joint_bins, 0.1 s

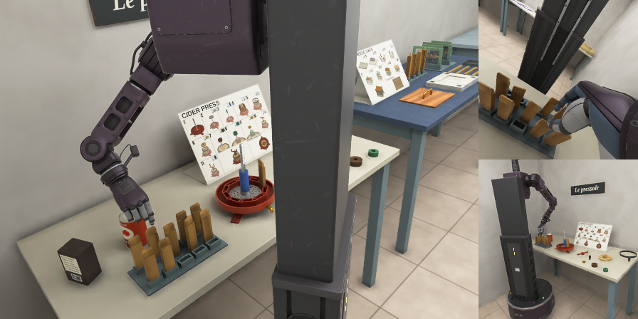R joints 51 18 -107 62 108 -67 -111, 308 -64 141, -13 -12 -98, -85 52 5, 8, tips 13 24 105, 13 54 105, 6 36 62, -8 34 56, -17 33 50. Torso joints 868. Base. Camera -186 537 670, 33 -82 -47, -94 -34 -8

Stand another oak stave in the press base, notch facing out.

128 127 128 126 128 128 127 26 128 128 128 128 128 128 128 128 128 128 128 128 128 128 128 128 128 128 128
